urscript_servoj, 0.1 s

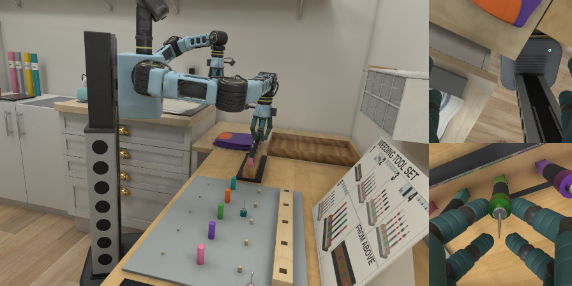R joints 85 35 -82 90 86 -95 10, 512 -141 144, 0 0 -100, 71 70 0, 15, tips 18 -16 131, 19 16 131, -19 12 130, -19 -14 130. L joints 132 59 -107 115 -63 98 -35, 393 225 299, 0 0 -100, 0 -100 0, 112, tips 19 66 131, 19 -66 131, -19 -66 131, -19 66 131. Torso joints 621. Base. Camera 66 -1250 466, 22 93 -29, 98 -21 6
servoj([1.4771, 0.6102, -1.4277, 1.5642, 1.4947, -1.6607, 0.1684]) # right
rq_move(220) # right
set_thumb([0.018, -0.016, 0.131]) # right
set_index([0.019, 0.016, 0.131]) # right
set_middle([-0.019, 0.012, 0.130]) # right
set_ring([-0.019, -0.014, 0.130]) # right
servoj([2.2962, 1.0232, -1.8666, 2.0106, -1.0986, 1.7165, -0.6043]) # left
rq_move(0) # left
set_thumb([0.019, 0.066, 0.131]) # left
set_index([0.019, -0.066, 0.131]) # left
set_middle([-0.019, -0.066, 0.131]) # left
set_ring([-0.019, 0.066, 0.131]) # left
set_torso([0.621])
set_base([0.000, 0.000, 0.0000])

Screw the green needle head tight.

servoj([1.4663, 0.6403, -1.4207, 1.6091, 1.4933, -1.6612, 0.6723]) # right
rq_move(254) # right
set_thumb([0.018, -0.008, 0.128]) # right
set_index([0.019, 0.004, 0.127]) # right
set_middle([-0.019, 0.003, 0.126]) # right
set_ring([-0.019, -0.006, 0.127]) # right
servoj([2.2949, 1.0245, -1.8677, 2.0131, -1.1003, 1.7144, -0.6035]) # left
set_torso([0.622])
set_base([0.000, 0.000, 0.0003])
